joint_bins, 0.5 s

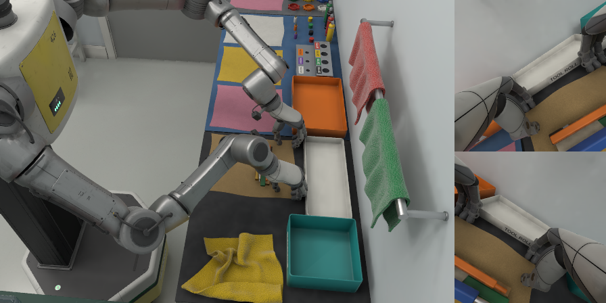R joints 42 17 -48 83 13 -73 61, 724 -45 16, 1 8 -100, 100 -4 0, 30, tips 15 27 134, 25 73 136, 6 73 135, -11 75 131. L joints 68 43 -80 74 -128 44 -118, 731 136 16, 0 -9 -100, -100 4 0, 30, tips 15 -28 134, 25 -74 136, 6 -73 135, -11 -74 131. Torso joints 703. Base. Camera 608 -766 1036, -5 64 -77, 100 7 0

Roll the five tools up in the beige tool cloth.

127 128 128 131 127 126 129 0 130 150 120 127 114 123 127 121 125 128 122 128 128 129 128 132 125 129 131 0 129 110 124 127 138 126 128 134 126 128 133 128 128 128 128 128
